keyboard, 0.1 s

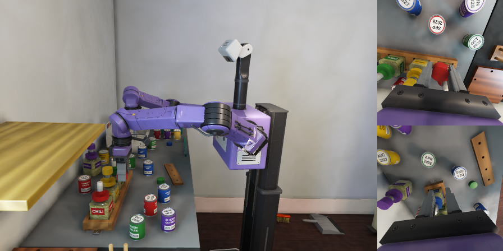R -273 421 1311, 0 100 -1, 100 0 -6, 27. L -226 449 927, 0 100 0, 1 0 -100, 39. Base. Camera 627, 1 26 97, 100 -4 0

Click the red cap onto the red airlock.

R> d4 w9 L> a15 r7 s8 x10
